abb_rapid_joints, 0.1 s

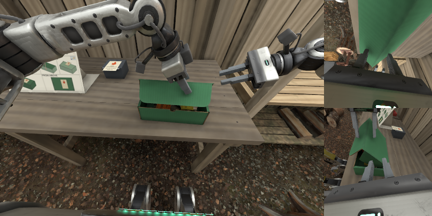R joints 68 71 -63 101 -42 60 -91, 455 -196 1001, 16 88 -44, 91 4 41, 25. L joints 96 23 -81 104 -87 69 -8, 417 -63 999, 15 -50 -85, 99 2 16, 53. Torso joints 340. Base. Head 3 48. Camera 118 4 1210, 66 3 -75, 4 -100 0
T_ROB_R: MoveAbsJ [68.2,70.6,-63.1,100.8,-42.0,60.4,-90.5], vmax, fine, tool0;
T_ROB_R: g_MoveTo 25.2;
T_ROB_L: MoveAbsJ [95.8,22.8,-80.6,104.4,-87.1,68.8,-8.2], vmax, fine, tool0;
T_ROB_L: g_MoveTo 52.6;
Set_torso [339.5];
Set_base [0.0,0.0,0.0];
Set_head [2.5,48.4];

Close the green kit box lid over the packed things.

T_ROB_R: MoveAbsJ [74.5,61.8,-66.9,86.9,-46.8,73.7,-76.8], vmax, fine, tool0;
T_ROB_R: g_MoveTo 16.2;
T_ROB_L: MoveAbsJ [95.7,22.8,-80.8,104.1,-87.4,68.8,-8.3], vmax, fine, tool0;
T_ROB_L: g_MoveTo 52.2;
Set_base [-0.1,0.0,0.0];
